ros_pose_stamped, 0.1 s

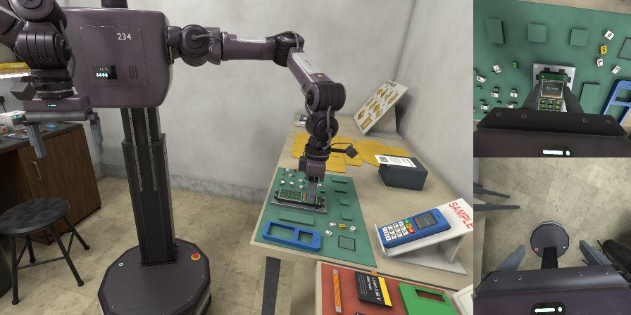R 370 -61 1058, 0 0 -100, 0 -100 0, 110. L 356 545 885, 1 0 -100, 90 -43 1, 45. Base. Camera 947 222 1276, -90 15 -40, 16 99 2
right_pose: {position: {x: 0.3703, y: -0.0610, z: 1.0576}, orientation: {x: 1.000, y: 0.000, z: -0.001, w: 0.001}}
right_gripper: {position: 0.1100}
left_pose: {position: {x: 0.3563, y: 0.5454, z: 0.8850}, orientation: {x: 0.844, y: 0.536, z: 0.003, w: 0.001}}
left_gripper: {position: 0.0452}
base: {forward: 0.0000, left: 0.0000, turn_left: 0.000}

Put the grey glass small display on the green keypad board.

right_pose: {position: {x: 0.3701, y: -0.0610, z: 1.0576}, orientation: {x: 1.000, y: 0.000, z: 0.000, w: 0.001}}
left_pose: {position: {x: 0.3566, y: 0.5456, z: 0.8870}, orientation: {x: 0.844, y: 0.536, z: 0.003, w: 0.001}}
left_gripper: {position: 0.0563}
